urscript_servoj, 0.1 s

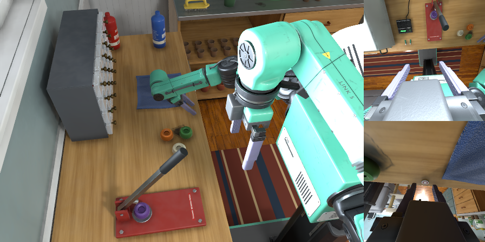R joints 48 59 -64 55 76 -105 -5, 325 -514 26, -61 1 -79, -2 -100 0, 43. L joints 157 21 -97 91 153 -106 76, 332 24 502, 0 2 -100, 1 -100 -2, 80. Torso joints 847. Camera 500 342 984, -10 -63 -77, -99 14 0
servoj([0.8357, 1.0334, -1.1250, 0.9683, 1.3277, -1.8384, -0.0952]) # right
rq_move(117) # right
servoj([2.7464, 0.3751, -1.6885, 1.5948, 2.6625, -1.8550, 1.3183]) # left
rq_move(0) # left
set_torso([0.847])

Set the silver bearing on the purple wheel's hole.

servoj([0.8315, 1.0177, -1.1275, 0.9440, 1.3215, -1.8249, -0.1046]) # right
